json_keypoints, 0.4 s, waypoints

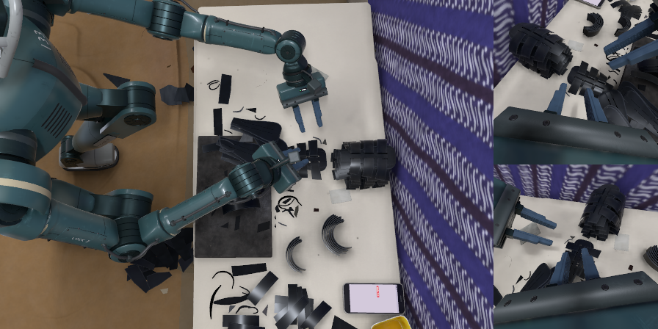R 612 -54 100, 61 45 -66, 56 -83 -5, 23. L 646 38 86, 25 -63 -74, -96 -27 -10, 34. Camera 507 -448 1279, -2 31 -95, 100 -2 -2
{"right": {"points": [539.6, -108.0, 178.9, 600.3, -36.3, 101.1, 624.4, -72.3, 98.8]}, "left": {"points": [616.1, 113.3, 174.1, 620.4, 30.9, 82.8, 672.3, 45.5, 88.2]}}

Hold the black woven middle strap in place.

{"right": {"points": [543.0, -102.6, 178.1, 602.9, -31.3, 99.3, 626.7, -67.4, 96.7]}, "left": {"points": [624.2, 105.2, 173.4, 627.6, 24.8, 80.4, 679.6, 38.8, 85.9]}}
